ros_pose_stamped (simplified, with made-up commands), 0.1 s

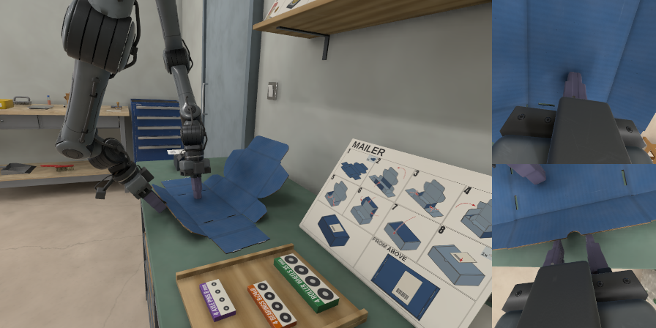R 15 -21 35, 58 13 -80, 23 -97 1, 40. L 147 64 18, 6 -23 -97, -97 -23 -1, 0. Base. Camera 5 -790 395, 33 90 -29, 94 -33 6
right_pose: {position: {x: 0.0146, y: -0.0212, z: 0.0352}, orientation: {x: -0.942, y: -0.111, z: -0.314, w: 0.033}}
right_gripper: {position: 0.0397}
left_pose: {position: {x: 0.1470, y: 0.0639, z: 0.0177}, orientation: {x: 0.777, y: -0.617, z: 0.097, w: 0.073}}
left_gripper: {position: 0.0000}
base: {forward: 0.0000, left: 0.0000, turn_left: 0.000}

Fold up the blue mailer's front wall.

right_pose: {position: {x: 0.0332, y: -0.0160, z: 0.0481}, orientation: {x: -0.939, y: -0.110, z: -0.322, w: 0.037}}
right_gripper: {position: 0.0400}
left_pose: {position: {x: 0.1448, y: 0.0636, z: 0.0118}, orientation: {x: 0.777, y: -0.617, z: 0.096, w: 0.077}}
base: {forward: -0.0001, left: 0.0000, turn_left: 0.000}
